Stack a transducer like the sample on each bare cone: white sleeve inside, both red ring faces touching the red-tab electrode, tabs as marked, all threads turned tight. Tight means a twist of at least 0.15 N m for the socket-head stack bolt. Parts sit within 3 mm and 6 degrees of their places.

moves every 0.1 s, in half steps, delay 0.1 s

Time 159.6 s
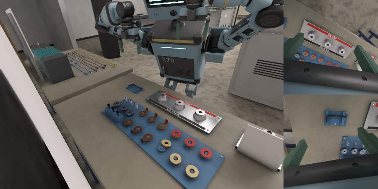C532 R478559458500600499586499450110e432523516 L556540430499600499586500450110e623514406

hold
B500501499
B501504498
B503509496
B505513493
B506517490
B507521489
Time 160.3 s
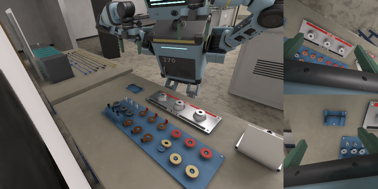C532 R480559457500600499586499449110e434523516 L557540428499600499586500449110e624514402

B508524487
B509527485
B510530483
B511533482
B512535482
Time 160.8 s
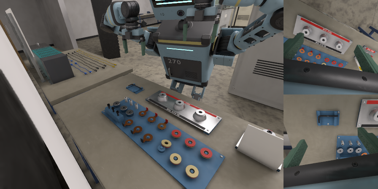C532 R487559450500600499583499444110e445523510 L562540416499600499583500444110e628514385

B513536481
B513537480
B513537479
B513537479
B513537479
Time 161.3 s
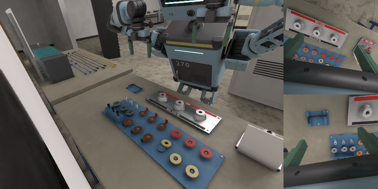C532 R495559439500600499578499437110e458523503 L567540400499600499578500437110e631514364

B512537480
B512536481
B512534482
B511531483
B510528484
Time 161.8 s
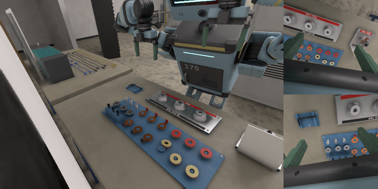C532 R502559429500600499573499432110e470523496 L572540385499600499573500432110e632514344

B508525486
B507522488
B506519490
B505515492
B504511494
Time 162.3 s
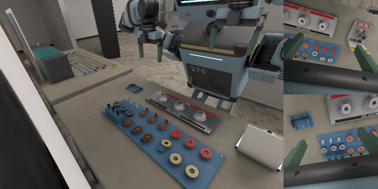C532 R507559422500600499570499429110e477523491 L574540375499600500570500429110e632514333

B502506497
hold
hold
hold
hold
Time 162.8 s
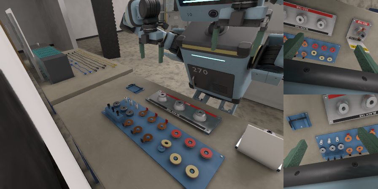C532 R507559421500600499569499428110e478523490 L574540373499600499569500428110e632514331

hold
hold
hold
L493506485
L484514466
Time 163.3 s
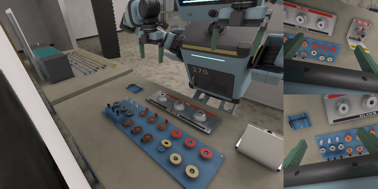C532 R507559421500600499569499428110e478523490 L574540373499600499569500428110e632515331

L477522446
L471526432
L466528424
L465530419
L467530421e497526487
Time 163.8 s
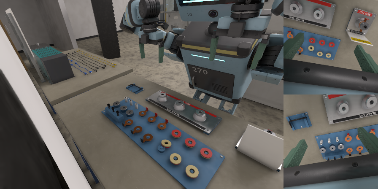C532 R507559421500600499569499428110e478523490 L567547356499600500569500428110e631523326

L469528427e495518491
L475522443
L482516460
L490510479
L496502493
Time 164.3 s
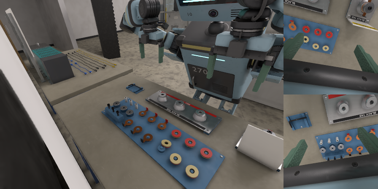C532 R507559421500600499569499428110e478523490 L560553340499600500569500428110e630527324

hold
hold
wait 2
E497508
E490530
E482554
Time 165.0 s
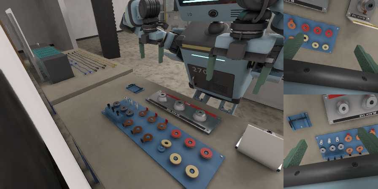C532 R507559421500600499569499428110e478523490 L560553340499600499569500428110e630527324

E478566
E482555
hold
hold
hold
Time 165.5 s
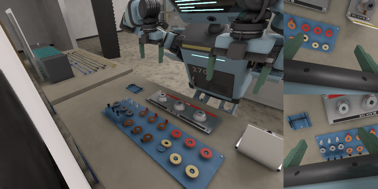C532 R507559421500600499569499428110e478523490 L560553340499600499569500428110e630527324

hold
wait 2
R497502500500500500460 L496502501500500500460
R479510496500500500460 L483510506500500500460
R459524491500500500460 L469524509500500500460
R443546490500500500460 L455546512500500500460
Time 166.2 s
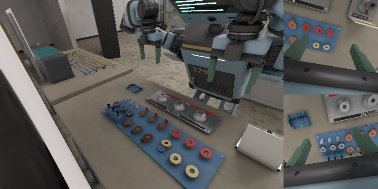C532 R503561420500600499570499428076e477525490 L556555341499600500569500428075e627528324

R435566487500502500460 L448564514500500500473
R433578486500502500464 L451576514e460522501
R435584487e487538504 L452582512500502500500
R438586490 L455584512
R439586488 L456586514
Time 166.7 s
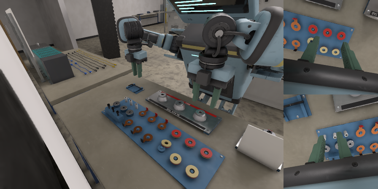C532 R485582417500600500569500427026e473537492 L543575344500600500569500427048e616535324

R438586487 L456586514
R439580488501502501500 L455584512
R449562490 L455582512e459534508
R462544491 L456576514500502500500e458528512
R479522496 L462560511
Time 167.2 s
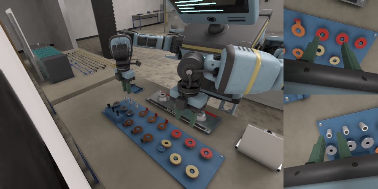C532 R470601414500600500568500427026e470546490 L531598348500600500568500427048e604545326

L472542509
R500498500 L485520505
R501498499 L496506501
hold
hold
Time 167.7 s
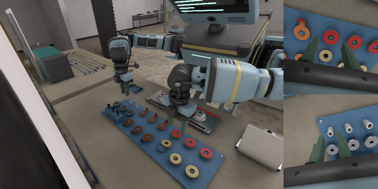C532 R470602414500600500568500427026e470547490 L527604349500600500568500427048e601548327

R497514500 L500520500
R496528501 L500540500
R499538501 L500540500
R500534500 L500526500
R500522500 L500514500
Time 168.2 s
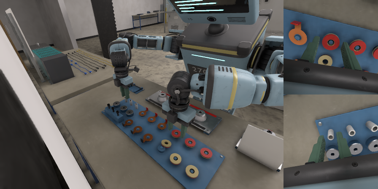C532 R469608414500600500568500427026e470550490 L527611349500600500568500427048e600552327

R501510501 L500508500
R500504500
hold
R500500500
R500498500500500500483 L501500499500500500484
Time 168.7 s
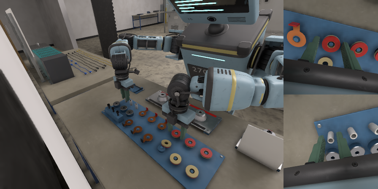C532 R469610414500600500568500427026e470550490 L527612349500600500568500427048e600552327

hold
R500500500 L500500500
hold
hold
hold
R500480500e503486503
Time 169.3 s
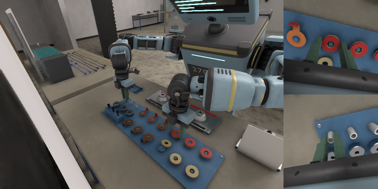C532 R469610414500600500568500427013e470550490 L527612349500600500568500427037e600552327

R506460500e504476501 Le500500500
R531448497
R558450495
R580458491
R597478491
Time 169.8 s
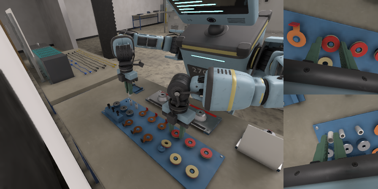C532 R480598413499600500568500427013e471544489 L527612349500600500568500427037e600552327

R604492490
R604498490e506478465
R602500490
R596502490
R581504494
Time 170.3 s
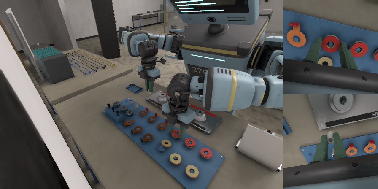C532 R508597410499600500568501427013e473539478 L527612349500600500568500427037e600552327

R559502496
R531502497
hold
hold
hold
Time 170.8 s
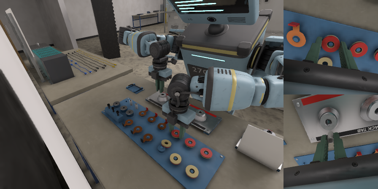C532 R516598409500600500568500427013e474539473 L527612349500600500568500427037e600552327

hold
R506502506
R513504512
R517506517
R516506515
R513506512
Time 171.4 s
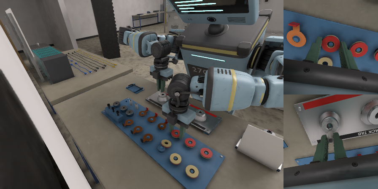C532 R518598411500600500568500427013e474539474 L527612349500600500568500427037e600552327

R509506508
R504506504
R501508501e500498500
R500508500e500498500
R500506500
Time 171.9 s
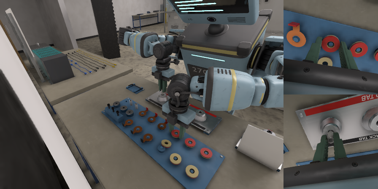C532 R520600413500600500568500427013e474539474 L527612349500600500568500427037e600552327

R500504500
R500504500
R500506500
R500506500
R500506500
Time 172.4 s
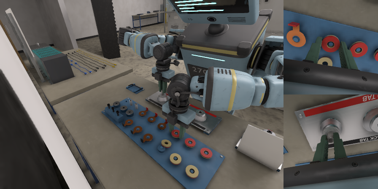C532 R520602413500600500568500427013e474540474 L527612349500600500568500427037e600552327

R500508500
hold
R500502500
hold
hold
R500502500500500500513
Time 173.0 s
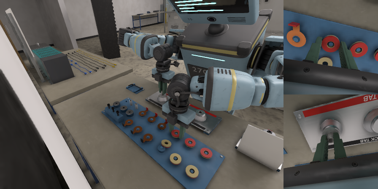C532 R520603413500600500568500427013e473540474 L527612349500600500568500427037e600552327

hold
hold
hold
R500490500
R500472500
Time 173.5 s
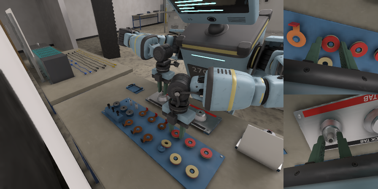C532 R520602413500600500568500427026e473540474 L527612349500600500568500427037e600552327

R487458499 L500488500
R466456495 L500468503
R442468491500500500520e496494530 L496454521
R418486490e494504535 L488450553
R405502489e491514536 L484456579
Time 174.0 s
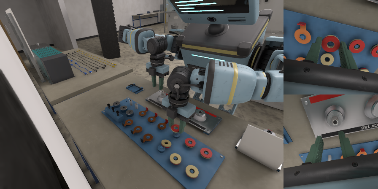C532 R509594412500600500568500427046e473538480 L526603354500600500568500427037e598548329

R401512488e492518526 L482468597
R401518488 L482480602
R402522486 L482488605e451482542
R404522488 L482492605
R404522488 L481494606
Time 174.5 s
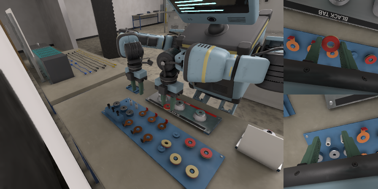C532 R482598408500600500568500427046e471543484 L521598382500600499568500427037e585543339

R404524488 L482496605
R406522488 L482498602
R419518489 L483500589e457494556
R438512490 L487500571e468492547
R460504492e501502490 L492500545
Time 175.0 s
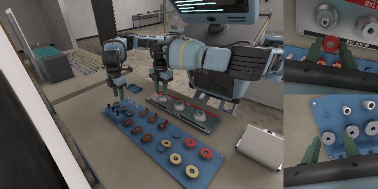C532 R459603406500600500568500427046e471548482 L516597407500600500568500427037e573541354

Re501496499 L498500520
R497498497
hold
hold
hold
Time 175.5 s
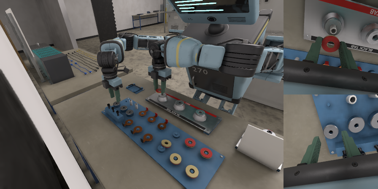C532 R457603405500600500568500427046e471548481 L516598409500600500568500427037e572541356

R500520500 L507500507
R500538500 L514502511
R500546500 L516504515
R500538500 L514504514
R501524501 L513502512
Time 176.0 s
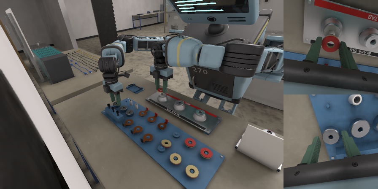C532 R457611405500600500568500427046e470551481 L519598412500600500568500427037e572541356

R500510500500500500483 L510502510
L504504504
L501508501
L500510500
L500512500
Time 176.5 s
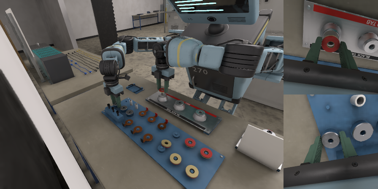C532 R457613405500600500568501427038e470552481 L520600413500600500568500427037e572541356

L500520500
L500528500
L500524500
L500514500
L500506500
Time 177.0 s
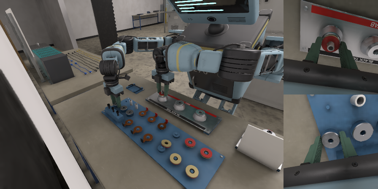C532 R457613405500600500568501427038e470552481 L520605413500600500568500427037e571545356

hold
hold
L500502500500500500511
hold
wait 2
L499490499
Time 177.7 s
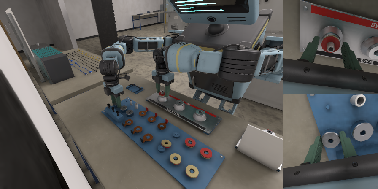C532 R457613405500600500568501427038e470552481 L520606414500600500568500427048e571545356

L500472497
L497458480
L494456455
L490466432
L489480414500502500500e532492461
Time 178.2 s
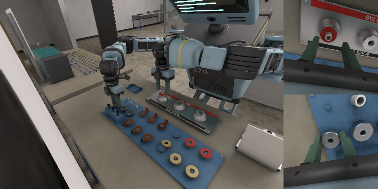C532 R457613405500600500568500427038e470552481 L519597407500600500568500427048e575541351

L488494405e535498458
L487504404
L488512405
L488516405500502500500
L488520408
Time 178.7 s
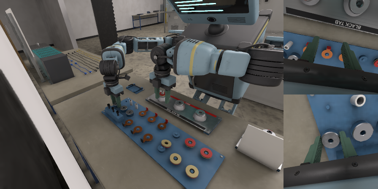C532 R457613405500600500568501427038e470552481 L516597382500600500567500426048e583544341

L489526411
L490526424e514512483
L493524444
L495516468
L497510486
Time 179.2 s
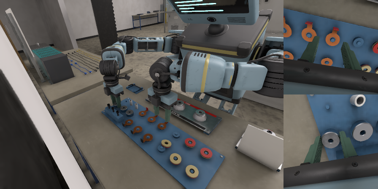C532 R457613405500600500568500427038e470552481 L514603362500600500567500426048e587548337

hold
L500500500
hold
L500514500
L500538500500498500500
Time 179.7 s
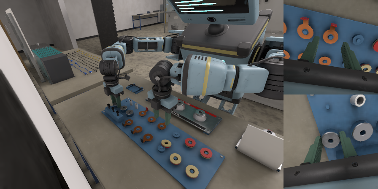C532 R457613405500600500568501427038e470552481 L514604361500600500567500426048e587548337

L500546500500496500500
L500532500
L499516501
L500508500
L500504500
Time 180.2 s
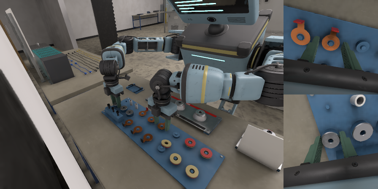C532 R457613405500600500568500427038e470552481 L513612361500600500568500427048e586553336

hold
L500500500500500500485
hold
hold
hold
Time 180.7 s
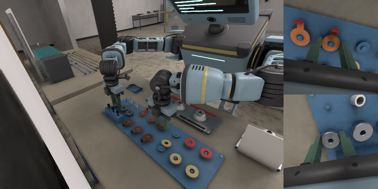C532 R457613405500600500568501427038e470552481 L513612361499600500568500427037e587553336

hold
L500500500500500500495
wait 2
L500480503
L500462508
L503452534
L507456562e488466516
L509464583
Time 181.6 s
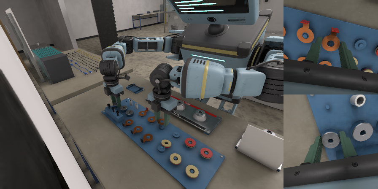C532 R457613405500600500568501427038e470552481 L514605366499600500568501427037e586548338

L509476595
L510482599501498499500
L510486599
L510490596
L510492593500500500500e467486543
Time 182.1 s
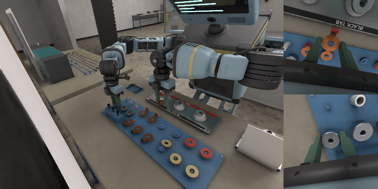C532 R457613405500600500568501427038e470553481 L517599389500600500569500428037e580544345

L507496576e475484537
L505498555500498500500
L503500528
L500498508
hold
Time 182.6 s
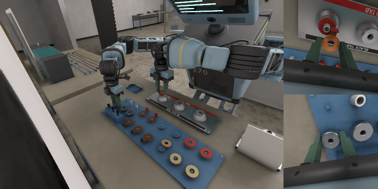C532 R457613405500600500568500427038e470553481 L518598407500600500570500428037e574541353

hold
L504502510
L506504520500502500500
L506504525
L508504524
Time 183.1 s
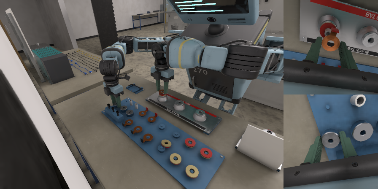C532 R457613405500600500568500427038e470553481 L519599410500600500569500428037e573542355

L506504520
L503504514
L502504507
L501506501
L500510500
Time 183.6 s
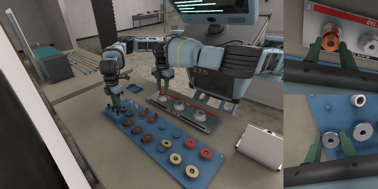C532 R457613405500600500568500427038e470553481 L520600413500600500569500428037e572542356

L499512499
L500512500
L500514500
L500512500
L500510500
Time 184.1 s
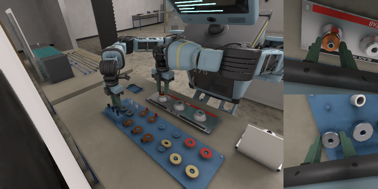C532 R457613405500600500568500427038e470553481 L520603413500600500569500428037e571544356

hold
hold
L500502500500500500511
hold
hold
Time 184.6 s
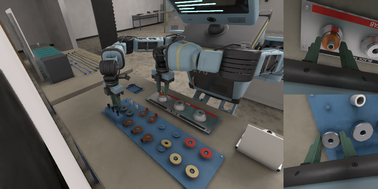C532 R457613405500600500568500427038e470553481 L520604413500600500569500428048e571545356

hold
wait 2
L500478497
L498460487499498501500
L498460456496494504500
L497474425493492504500e532478464
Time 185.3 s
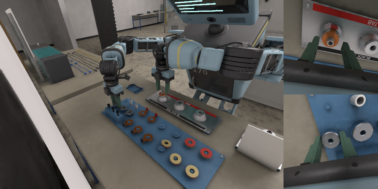C532 R457613405500600500568500427038e470553481 L520600412499600500569500428048e572542355

L495488404492490506500e539480457
L494500397490490507500
L494508394492490509500
L495512395492490509500
L495514395492490509500
